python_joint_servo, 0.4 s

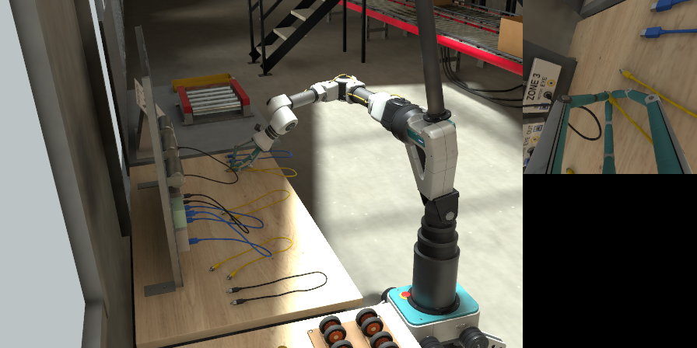R joints 116 86 -105 112 -126 56 53, 653 -479 47, 72 -21 -67, -64 19 -75, 8, tips 0 -9 198, 11 4 199, -11 3 199. Torso joints 210. Base. Camera 962 1562 986, -18 -88 -43, -97 23 -7
arm.servo_j([2.033, 1.508, -1.839, 1.955, -2.200, 0.982, 0.929])
arm.gripper.move(0.008)
arm.move_thumb(0.000, -0.009, 0.198)
arm.move_index(0.011, 0.004, 0.199)
arm.move_middle(-0.011, 0.003, 0.199)
torso.move(0.210)
base.move(0.000, 0.000, 0.000)

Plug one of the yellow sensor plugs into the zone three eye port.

arm.servo_j([2.123, 1.597, -1.685, 2.062, -2.030, 1.158, 0.769])
arm.gripper.move(0.000)
arm.move_thumb(0.000, -0.004, 0.197)
arm.move_index(-0.004, -0.002, 0.193)
arm.move_middle(0.006, -0.002, 0.193)
